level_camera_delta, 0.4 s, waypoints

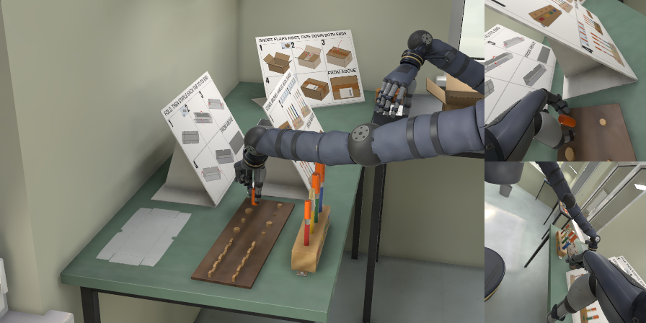R 443 595 1801, -12 98 -16, -58 -21 -79, 96, tips 15 -12 123, 21 106 124, 4 106 125, -13 107 122, -28 104 102. L 37 782 1652, 0 100 0, 18 0 -98, 31, tips 15 -24 124, 23 -70 125, 6 -70 125, -10 -40 66, -21 -39 59. Base. Camera 1618, 0 38 92, 100 0 0

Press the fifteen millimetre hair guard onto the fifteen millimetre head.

R500500500 L500500500501500499478t501486497i500507499m500508498r500500499l500500499 B500500500
